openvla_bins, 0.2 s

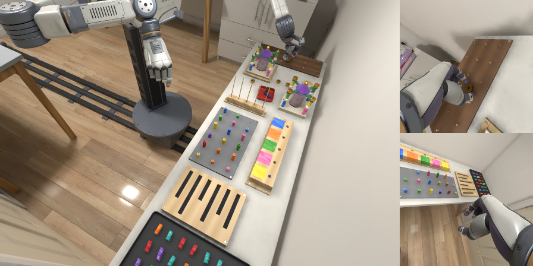R -119 -187 752, -3 58 81, 38 76 -53, 17, tips 15 24 125, 15 69 126, 6 43 74, -10 40 66, -22 39 60. L 476 -401 1155, -3 58 81, -87 39 -31, 16, tips 15 -25 125, 15 -69 126, 6 -43 74, -10 -40 66, -22 -39 59. Base. Camera 1517, 4 -58 -81

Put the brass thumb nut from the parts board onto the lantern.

128 128 128 128 128 128 47 128 128 128 128 128 128 128 128 128 128 128 128 128 128 128 128 129 130 128 128 128 42 128 128 128 128 128 128 128 128 128 128 128 128 128 128 128 128 128 128
